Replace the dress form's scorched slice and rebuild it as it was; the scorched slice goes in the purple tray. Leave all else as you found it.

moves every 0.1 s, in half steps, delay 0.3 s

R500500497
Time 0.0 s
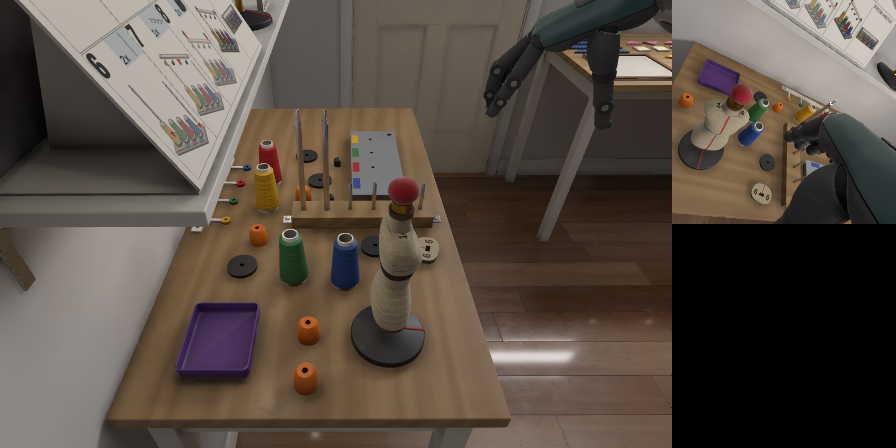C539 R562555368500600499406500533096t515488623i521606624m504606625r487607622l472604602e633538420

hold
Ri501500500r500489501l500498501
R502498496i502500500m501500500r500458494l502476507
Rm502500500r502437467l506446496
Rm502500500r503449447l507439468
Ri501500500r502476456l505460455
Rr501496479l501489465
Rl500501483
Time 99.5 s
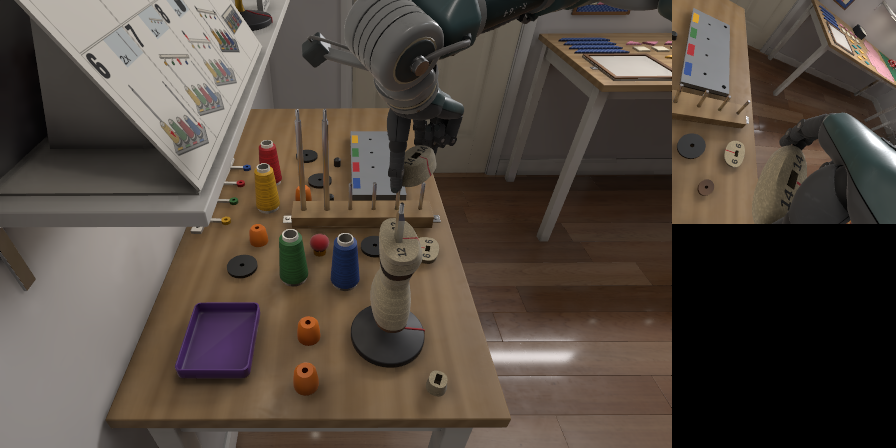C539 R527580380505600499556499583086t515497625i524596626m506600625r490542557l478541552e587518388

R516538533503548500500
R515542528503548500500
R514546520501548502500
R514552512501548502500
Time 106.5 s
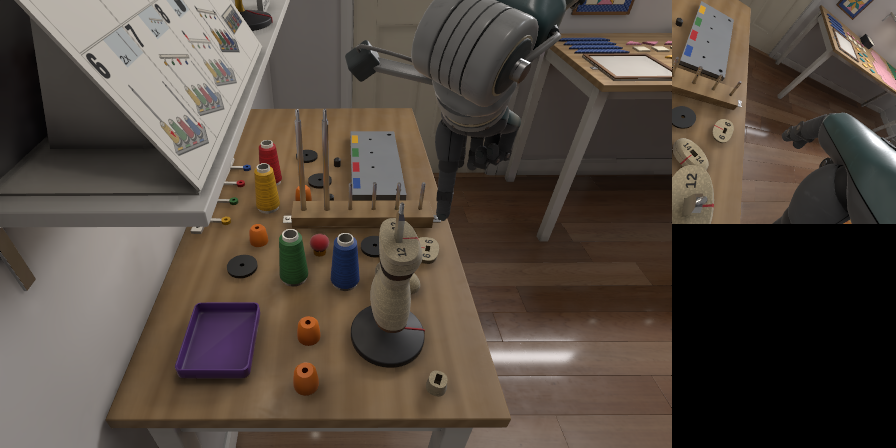C539 R536574362505600500537498593096t515489623i524605625m506606625r490540566l479539560e587510386

R492530496498490501500e495514503
R499512498
hold
R502500496
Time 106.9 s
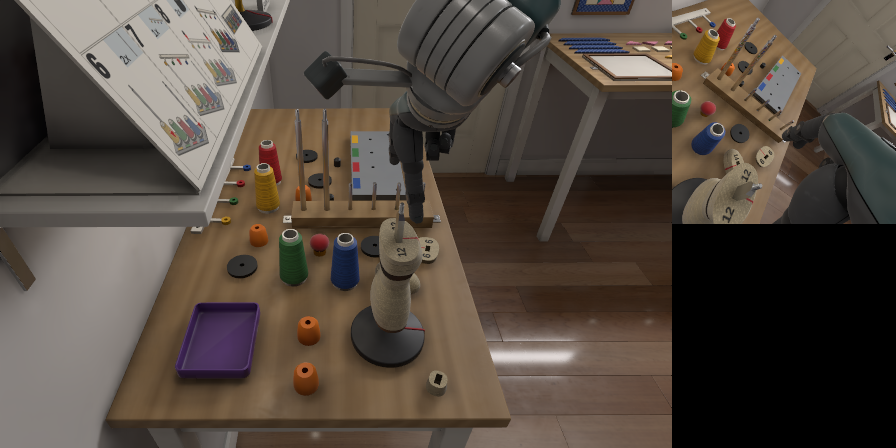C539 R522574359506600502497498600096t515489623i524605625m506606625r490540566l479539560e583508384

R502502496500500500500
R502518496
R502536499
R503552498500498500500
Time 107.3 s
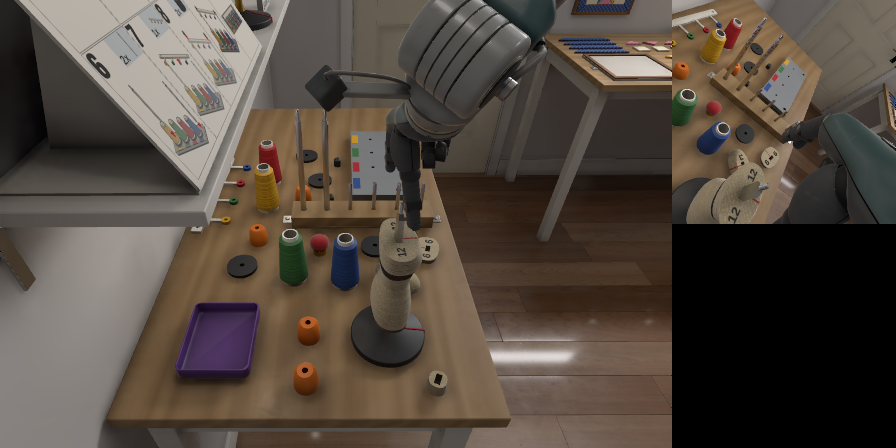C539 R522575359505600501496499600096t515489623i524605625m506606625r490540566l479539560e582508384

R503560498
R502558496
R502552496
R502542496
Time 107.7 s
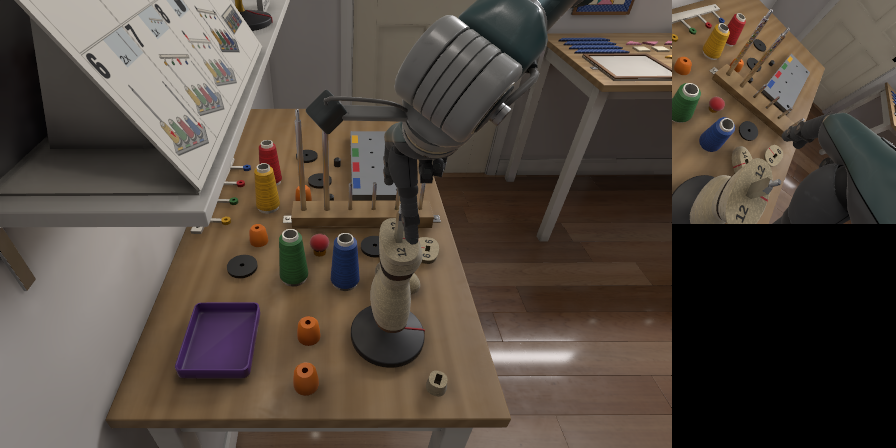C539 R522582359506600501495499600096t515489623i524605625m506606625r490540566l479539560e581511384

R503530498
R503516498
hold
hold
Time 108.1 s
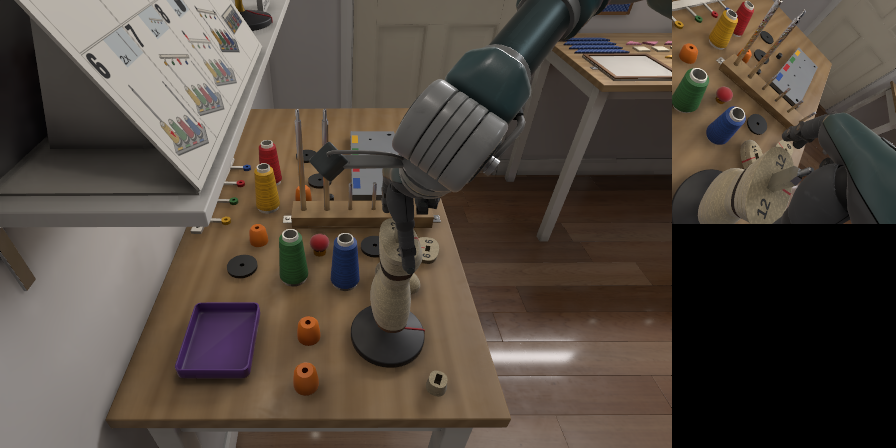C539 R522593359506600501495499600096t515489623i524605625m506606625r490540566l479539560e578515384

R500498497
Rt500502501i500497501m500496501
Rt500508501i500495501m500494500
Rt500505501
Rt500506501i500496500m500495500
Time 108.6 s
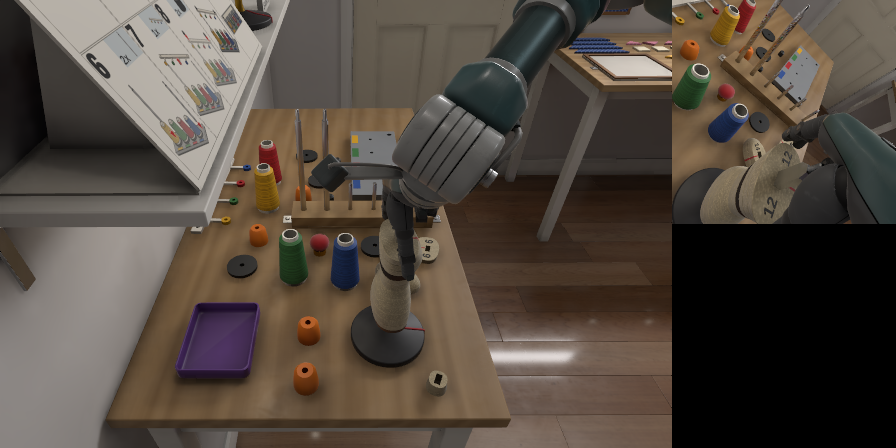C539 R522595359505600501495499600096t515489623i524605625m506606625r490540566l479539560e577516384

Ri500496499m500495500
Rt500502500i500496500
Rt500498500i500501500m500499500
Rt500503501i500499501m500499500r500500498l500500499
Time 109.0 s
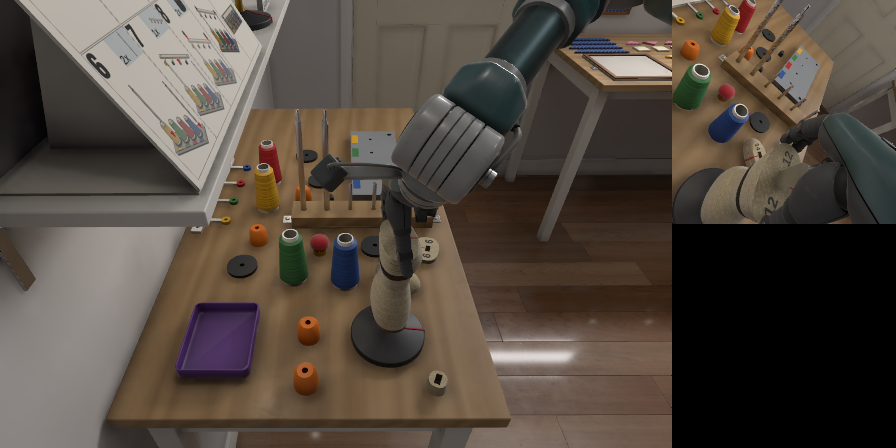C539 R522595359505600501495499600089t515495624i524599626m506599625r490540566l479539560e577516384

Rt500504501i499496501m500497500r500500497l500500497
Rt500506501l501500497
Rr500500497
Ri500498500r500500497l501501498
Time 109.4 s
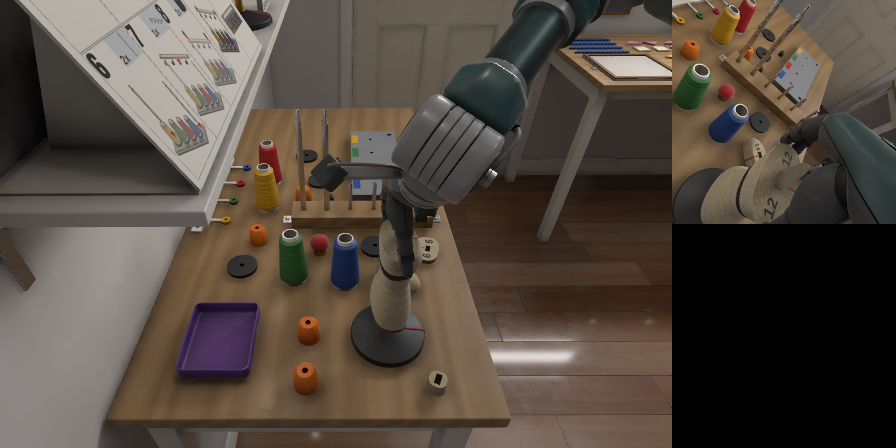C539 R522595359505600501495499600086t515496625i524597626m506596625r490540565l479539559e577516384

Rl500500498
Rm500498500r500500497l500500498
Ri500497500m500497500l500501498
hold
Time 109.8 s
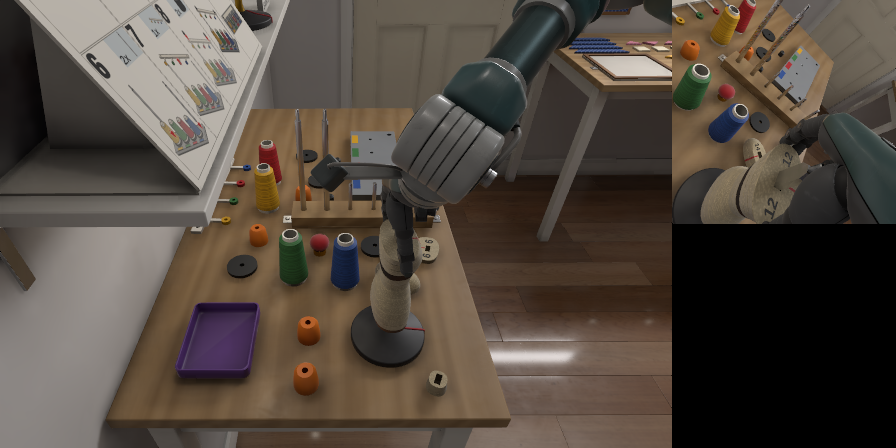C539 R522595359505600501495499600083t515497625i524596626m506595625r491540562l479540556e577516384

Rr499501499
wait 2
Rt500503500i500499500m500499500
Rt500501500i500500501m500501500r501500500
Rt500499500i500501500
Rt500498500i500502500m500502500
Rt500497500i500502500m500502500
